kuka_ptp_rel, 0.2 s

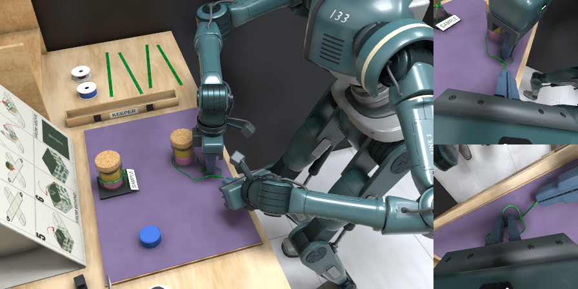R joints 83 -8 -92 68 -100 87 -90, 453 117 884, 6 -2 -100, 23 97 -1, 11. L joints 23 64 -35 108 -68 54 -62, 431 195 895, 20 -81 -56, -97 -23 0, 1. Torso joints 376. Base. Camera 659 910 1714, -20 -71 -68, -95 30 -3

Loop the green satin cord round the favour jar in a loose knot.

R: PTP_REL {A1 0.09, A2 -0.02, A3 0.06, A4 -0.01, A5 0.07, A6 0.09, A7 -0.01}
L: PTP_REL {A1 0.20, A2 -0.16, A3 -0.48, A4 -0.27, A5 -0.87, A6 0.18, A7 0.32}
L: GRIP(0.0)
